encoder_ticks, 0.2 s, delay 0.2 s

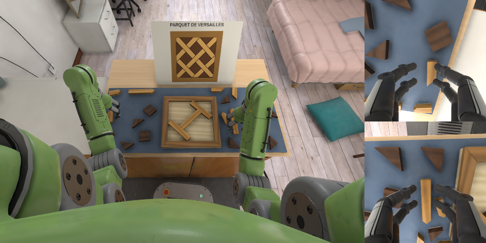R joints 3 -7 23 101 107 163 8, 432 -214 53, 0 0 -100, -10 99 0, 34, tips 18 -25 147, 18 25 147, -18 25 147, -18 -25 147. L joints 27 -11 46 77 120 148 17, 429 375 61, 0 -1 -100, -25 97 -1, 35, tips 18 26 147, 18 -25 147, -18 -25 147, -18 25 147. Torso joints 747. Base. Head 5 64. Camera 95 7 752, 43 4 -90, 9 -100 0
2083,1974,2312,3197,3270,3898,2143,34,18,-25,147,18,25,147,-18,25,147,-18,-25,147,2359,1926,2568,2928,3417,3732,2244,35,18,26,147,18,-25,147,-18,-25,147,-18,25,147,747,0,0,2048,2110,2780

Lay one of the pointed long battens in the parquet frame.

2083,1971,2316,3196,3267,3900,2141,34,18,-25,147,18,25,147,-18,25,147,-18,-25,147,2385,1953,2531,2926,3445,3693,2260,35,18,26,147,18,-26,147,-18,-25,147,-18,25,146,747,0,0,2048,2110,2780
